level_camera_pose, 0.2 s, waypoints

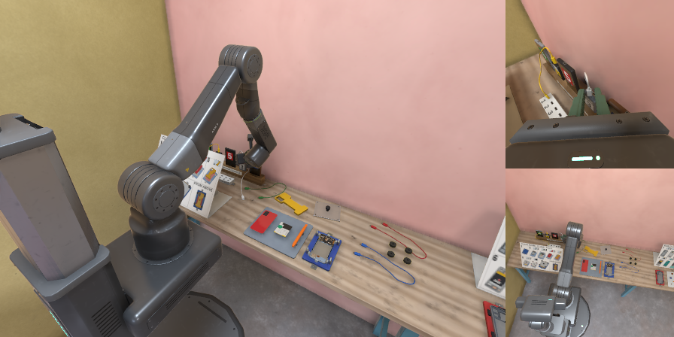R -35 594 1065, -27 49 83, 95 0 31, 18. Base. Camera 711, 1 52 85, 100 -2 0
R491648516473549583595500531018 B500500500

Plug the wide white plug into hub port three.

R492646514473550582595500531018 B501500500
